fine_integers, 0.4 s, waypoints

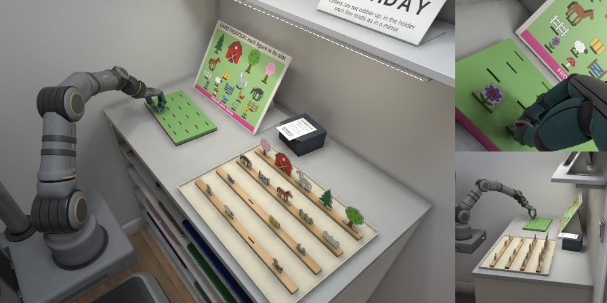R 502 367 37, 9 0 -100, 99 -5 9, 0, tips 13 34 104, 17 44 105, 4 44 105. Base. Camera 110 -638 769, 43 59 -68, 80 -59 -1
50230,36657,3702,22312,21147,959,0,1291,3355,10436,1723,4439,10516,359,4424,10498,0,0,0

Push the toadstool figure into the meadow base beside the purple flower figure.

50233,36653,3640,22316,21148,953,487,1267,3057,10460,1746,4745,10536,347,4717,10513,7,11,-1
